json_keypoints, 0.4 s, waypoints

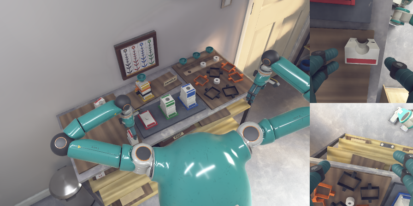R 342 -407 182, 1 0 -100, -53 85 -1, 99, tips 0 -59 145, 12 57 147, -12 57 147. L 320 269 105, 0 0 -100, -95 -30 -1, 72, tips 0 45 145, 12 -44 147, -12 -44 147. Base. Camera -364 192 1117, 64 -6 -77, -19 -98 -8
{"right": {"points": [340.7, -406.8, 301.7, 373.2, -457.3, 182.0, 309.8, -356.9, 181.3], "thumb": [0.0, -58.7, 145.3], "index": [11.5, 57.2, 146.9], "middle": [-11.5, 57.2, 146.9]}, "left": {"points": [319.9, 268.8, 225.2, 276.4, 255.3, 105.0, 364.4, 283.2, 105.4], "thumb": [0.0, 45.4, 145.2], "index": [11.5, -44.0, 146.6], "middle": [-11.5, -44.0, 146.5]}, "base": [0.0, 0.0, 0.000]}

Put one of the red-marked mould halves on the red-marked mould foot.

{"right": {"points": [340.7, -406.8, 301.6, 373.3, -457.5, 182.0, 309.8, -356.7, 181.3], "thumb": [0.0, -58.9, 145.3], "index": [11.5, 57.1, 146.8], "middle": [-11.5, 57.1, 146.8]}, "left": {"points": [321.2, 268.3, 196.5, 277.6, 254.7, 76.3, 365.7, 282.6, 76.7], "thumb": [0.0, 45.6, 145.2], "index": [11.5, -43.9, 146.7], "middle": [-11.5, -43.9, 146.6]}, "base": [0.0, 0.1, 0.000]}
